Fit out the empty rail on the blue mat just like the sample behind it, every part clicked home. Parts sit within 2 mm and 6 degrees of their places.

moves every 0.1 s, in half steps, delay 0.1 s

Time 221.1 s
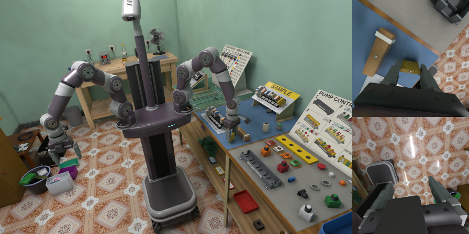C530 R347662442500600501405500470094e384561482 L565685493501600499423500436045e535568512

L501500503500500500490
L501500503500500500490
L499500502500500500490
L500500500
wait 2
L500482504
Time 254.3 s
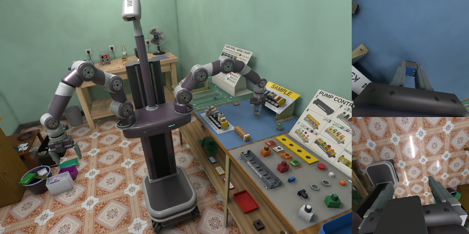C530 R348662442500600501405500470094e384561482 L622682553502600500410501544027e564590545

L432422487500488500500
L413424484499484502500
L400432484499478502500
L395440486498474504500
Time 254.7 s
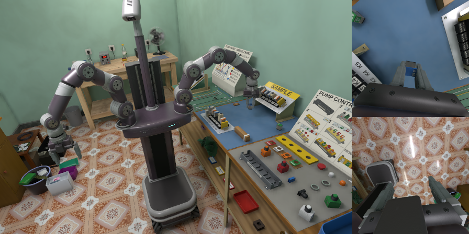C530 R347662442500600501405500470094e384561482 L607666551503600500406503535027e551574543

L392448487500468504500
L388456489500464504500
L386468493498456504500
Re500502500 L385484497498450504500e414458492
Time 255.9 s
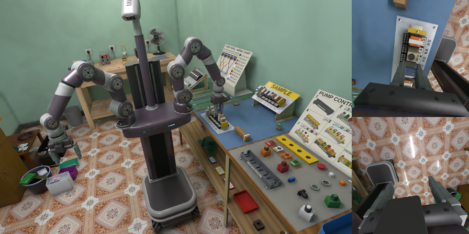C530 R347662442500600501405500470094e384561482 L555673548500600501405501469027e518557540

L498512499
L500508500
hold
hold
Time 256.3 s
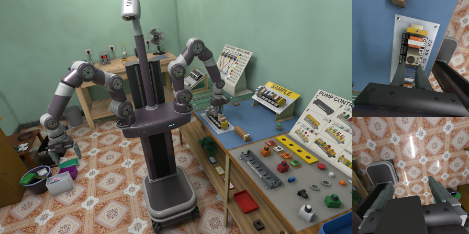C530 R347662442500600501405500470094e384561482 L555676547501600501405501469027e521559540

hold
hold
hold
L502500501
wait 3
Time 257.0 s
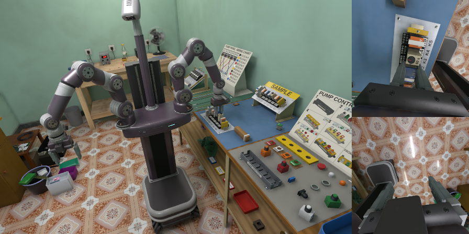C530 R347662442500600501405500470094e384561482 L556676548501600501405501469027e521559540

L500504500
L502508501
L502510501e515502506
Re498498499 L500510500e520500506
L500512500
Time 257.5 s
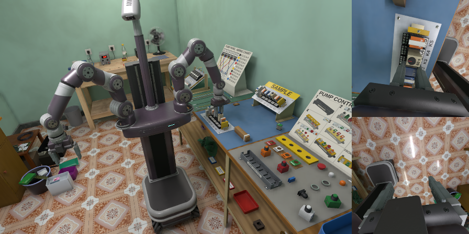C530 R347662442500600501405500470094e384561482 L556678548501600501405501469027e523560541

L500512500
L502512501
L502518501
L502520501
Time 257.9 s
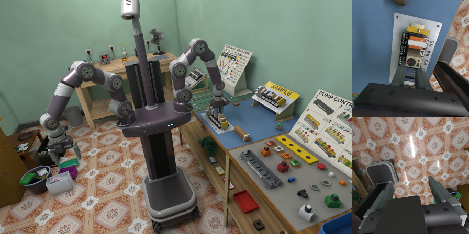C530 R347662442500600501405500470094e384561482 L555680548501600501405501469027e526560541

L502520501
L502518501
hold
hold
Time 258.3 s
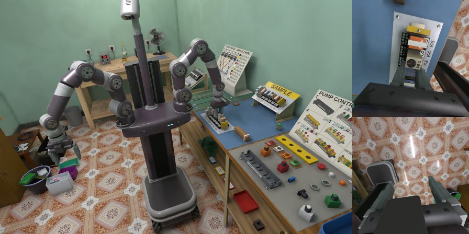C530 R347662442500600501405501470094e384561482 L555680548501600501405501469027e527561542

L500512500
L500506500
L500502500
L502498501
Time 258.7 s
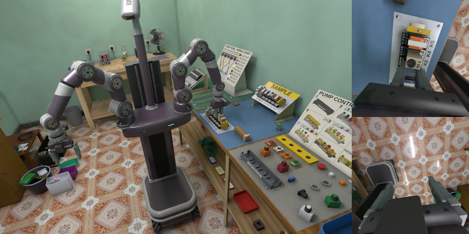C530 R347662442500600501405500470094e384561482 L555680548501600501405501469027e526561541

hold
hold
L502498501500500500511
hold
hold
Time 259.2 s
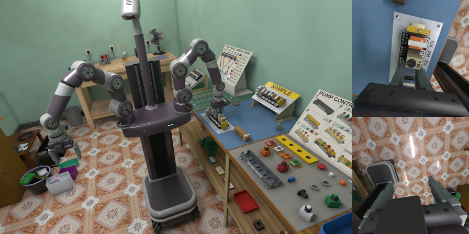C530 R347662442500600501405500470094e384561482 L556680548501600500405501469038e526561542

hold
L498496499
L500482500
L500464500
L502444496
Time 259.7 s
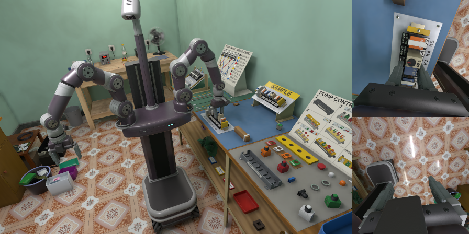C530 R347662442500600501405500470094e384561482 L556678548501600501405501469038e524559541

L506434488
L519436467500500500500
L533444445500500500509
L549460422
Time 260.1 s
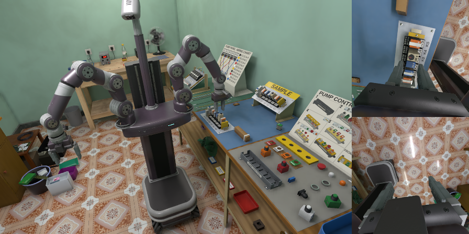C530 R347662442500600501405500470094e384561482 L557666544502600501405502469038e515554538

L558474406
L562488397
L561500394
L559512395
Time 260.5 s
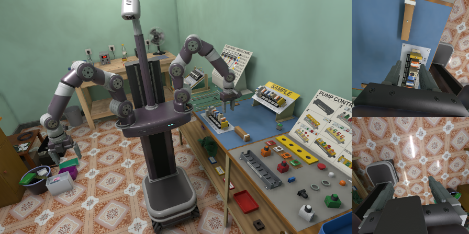C530 R347662442500600501405500470094e384561482 L568659526501600502405502469047e519554532

L560522398496502498500
L558538402
L551550410
L539558430
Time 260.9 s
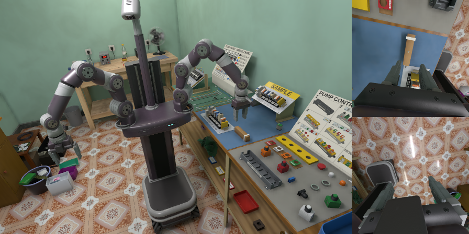C530 R347662442500600501405500470094e384561482 L581663504501600501405501470047e533560522

L524558454
L513546475
L506532489
L502520496
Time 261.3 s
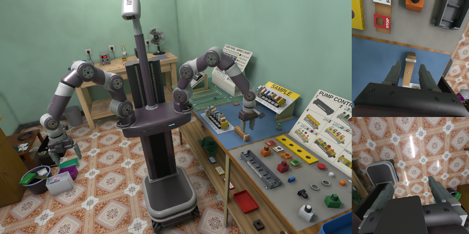C530 R347662442500600501405500470094e384561482 L587675493501600501405501470047e542569514

L500510500
hold
hold
hold
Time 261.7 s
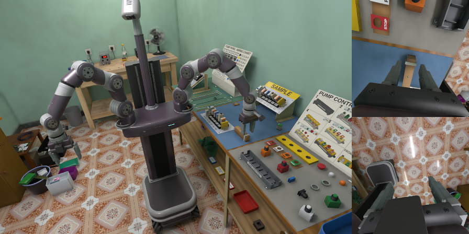C530 R347662442500600501405500470094e384561482 L587678492502600500405502470047e543571513

L499516502
L497532501499498502500
L497536501
L499532502
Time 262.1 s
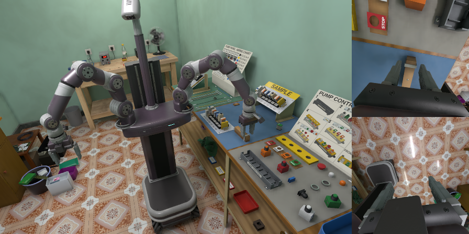C530 R347662442500600501405500470094e384561482 L587683492501600500405501469047e546574512

L499524502
L499516502
L499508502
L499504502
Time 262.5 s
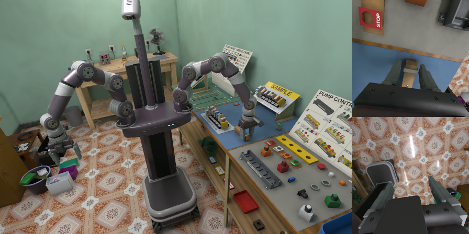C530 R347662442500600501405500470094e384561482 L587687492501600500405501469047e547576512

hold
hold
L500500500500500500460
L500500500500500500460
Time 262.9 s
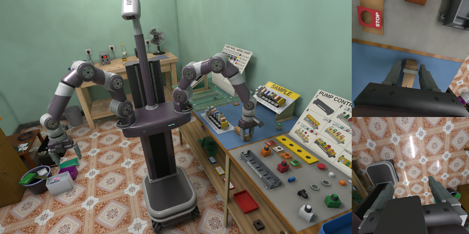C530 R347662442500600501405500470094e384561482 L587688493501600500405501469047e548576511

L499498502500500500460
L499498502500500500490
L499500502500500500490
L499500502498500499490
hold
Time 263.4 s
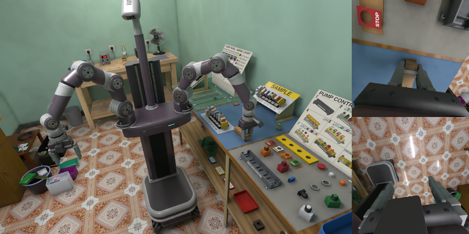C530 R347662442500600501405500470094e384561482 L587688492501600500405501469032e548576511

L499498502500500500500
hold
hold
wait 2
L500482500
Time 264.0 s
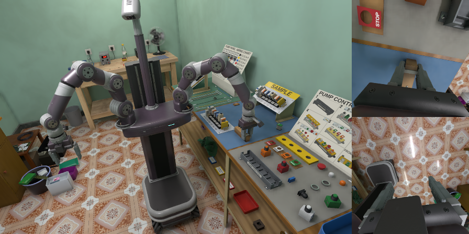C530 R347662442500600501405500470094e384561482 L587688493501600499405501469032e548576512

L500460500
L499436502
L497420505
L492412516
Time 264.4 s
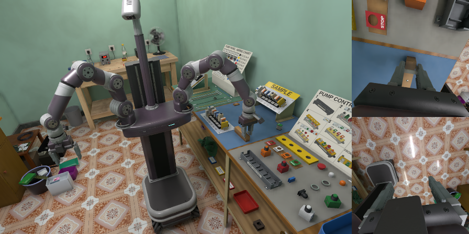C530 R347662442500600501405500470094e384561482 L587680492502600499405501469032e544572513

L483414534
L468424558
L457434579
L447448594
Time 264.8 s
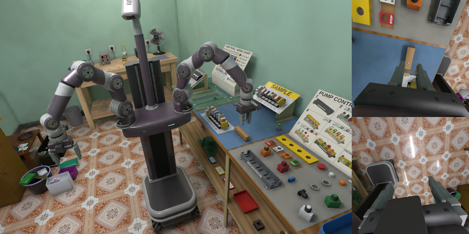C530 R347662442500600501405500470094e384561482 L583663499502600499405501469032e534561521

L444464599
L442478603
L439488604
L439500604
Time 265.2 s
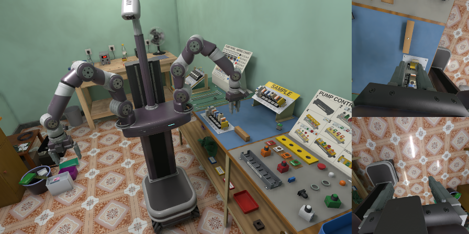C530 R347662442500600501405500470094e384561482 L570654523502600498405501469032e515552533

L440514602
L448530592
L457540575
L472544551502502501500
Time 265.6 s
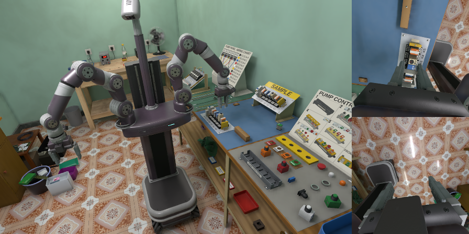C530 R347662442500600501405500470094e384561482 L559657541502600498405501469032e510552537

L485544528
L494534511
L496524503
L500514500
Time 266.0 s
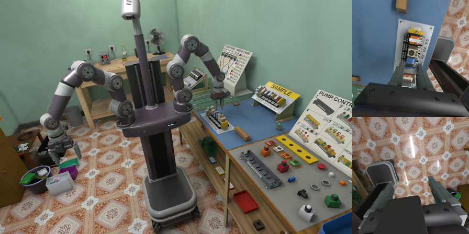C530 R347662442500600501405500470094e384561482 L556666548501600499405501470032e514554539

L500508500
hold
L500502500
hold
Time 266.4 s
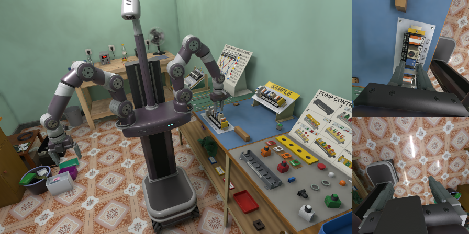C530 R347662442500600501405500470094e384561482 L555668548501600499405501470032e516555540

hold
hold
L499502502
L499506502
L500508500e512500502
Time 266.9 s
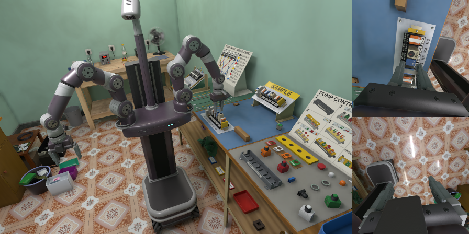C530 R347662442500600501405500470094e384561482 L555669548501600499405501470032e516555540

L500510500
L500516500
L500520500
L500520500
